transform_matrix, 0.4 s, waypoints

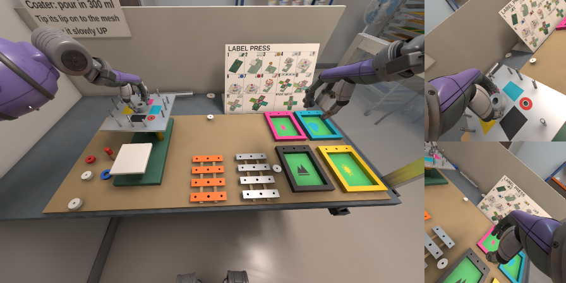R 480 -301 227, -1 0 -100, 97 25 -1, 39, tips 15 20 124, 24 74 125, 6 73 125, -10 40 66. L 605 231 167, 1 0 -100, -95 33 -1, 31, tips 14 -24 124, 24 -70 125, 6 -71 125, -10 -43 56. Base. Head -3 50. Camera 178 -3 463, 65 -3 -76, -4 -100 0
right matrix: -0.254 0.967 -0.006 0.480 0.967 0.254 -0.002 -0.301 0.000 -0.006 -1.000 0.227; gripper: 0.039; thumb: 0.015 0.020 0.124; index: 0.024 0.074 0.125; middle: 0.006 0.073 0.125; ring: -0.010 0.040 0.066
left matrix: -0.327 -0.945 0.006 0.605 -0.945 0.327 0.001 0.231 -0.003 -0.006 -1.000 0.167; gripper: 0.031; thumb: 0.014 -0.024 0.124; index: 0.024 -0.070 0.125; middle: 0.006 -0.071 0.125; ring: -0.010 -0.043 0.056
base: 0.000 0.000 0.000
head: -0.044 0.868

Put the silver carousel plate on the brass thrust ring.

right matrix: -0.254 0.967 -0.005 0.480 0.967 0.254 -0.001 -0.301 0.000 -0.005 -1.000 0.228; thumb: 0.015 0.019 0.124; index: 0.024 0.073 0.125; middle: 0.006 0.074 0.125; ring: -0.010 0.040 0.067
left matrix: -0.326 -0.945 0.008 0.605 -0.945 0.326 0.001 0.231 -0.003 -0.007 -1.000 0.156; gripper: 0.016; thumb: 0.017 -0.052 0.115; index: 0.021 -0.055 0.121; middle: 0.006 -0.058 0.120
